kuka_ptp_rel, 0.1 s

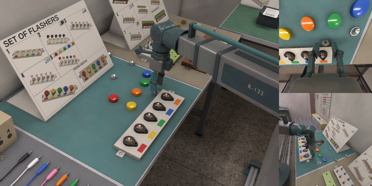R joints 23 84 66 62 0 -84 -22, 589 -226 43, 0 0 -100, -1 -100 0, 39. Torso joints 623. Camera 213 649 771, 35 -69 -63, -86 -50 6

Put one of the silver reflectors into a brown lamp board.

PTP_REL {A1 0.00, A2 -0.49, A3 0.3, A4 0.3, A5 0.00, A6 0.48, A7 0.00}
